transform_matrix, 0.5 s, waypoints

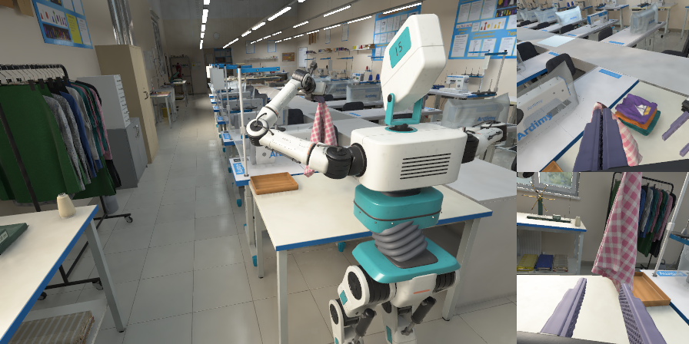R 478 -98 289, 27 93 -23, 96 -27 1, 48. L 541 97 546, 64 -61 -46, -69 -72 0, 2. Base. Camera -775 651 743, 91 -16 -37, -19 -98 -5
right matrix: 0.053 0.961 0.270 0.478 0.226 -0.275 0.934 -0.098 0.973 0.012 -0.232 0.289; gripper: 0.048
left matrix: 0.329 -0.691 0.644 0.541 -0.319 -0.723 -0.613 0.097 0.889 -0.004 -0.458 0.546; gripper: 0.002
base: 0.000 0.000 0.000

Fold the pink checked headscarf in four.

right matrix: 0.041 0.980 0.197 0.476 0.247 -0.201 0.948 -0.096 0.968 0.010 -0.250 0.291; gripper: 0.051
left matrix: 0.261 -0.818 0.512 0.541 -0.377 -0.575 -0.726 0.099 0.889 -0.004 -0.458 0.545; gripper: 0.003
